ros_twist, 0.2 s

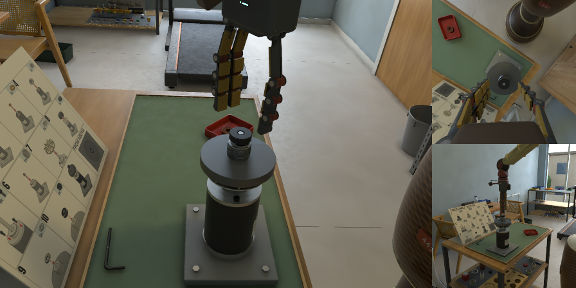R 593 -96 301, 1 0 -100, -36 93 0, 70. Base. Camera 790 340 568, -27 -77 -57, -95 29 6

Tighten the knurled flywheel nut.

twist: {linear: {x: -0.046, y: 0.010, z: 0.076}, angular: {x: 0.00, y: -0.02, z: 1.17}}
gripper: {position: 0.110}
cmd_vel: {linear: {x: 0.000, y: 0.000}, angular: {z: 0.00}}
